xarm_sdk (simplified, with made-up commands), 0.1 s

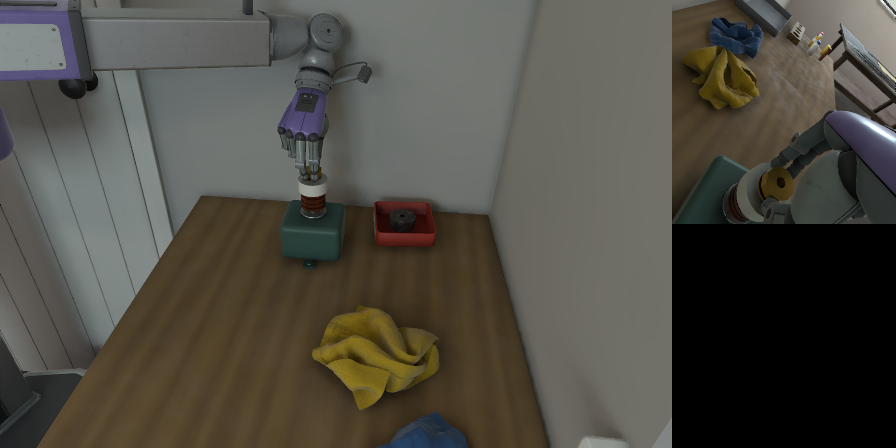R 576 436 933, 0 0 -100, 18 -98 0, 27, tips 14 26 122, 24 68 123, 6 67 123, -8 28 65, -17 31 57. Camera 938 -260 1353, -34 75 -57, 91 42 1
arm.set_servo_cartesian([575.8, 435.6, 933.3, 179.8, 0.1, 10.6])
arm.set_gripper_position(244)
arm.move_thumb(14.0, 26.1, 121.9)
arm.move_index(24.4, 68.4, 123.4)
arm.move_middle(6.1, 67.3, 123.3)
arm.move_ring(-7.7, 28.3, 64.9)
arm.move_little(-17.1, 30.9, 57.1)

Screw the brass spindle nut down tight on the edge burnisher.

arm.set_servo_cartesian([576.1, 434.9, 933.3, 179.7, 0.1, 33.8])
arm.set_gripper_position(257)
arm.move_thumb(14.2, 25.7, 121.9)
arm.move_index(24.4, 69.2, 123.3)
arm.move_middle(6.1, 68.2, 123.3)
arm.move_ring(-6.8, 28.3, 64.8)
arm.move_little(-16.2, 30.8, 58.1)
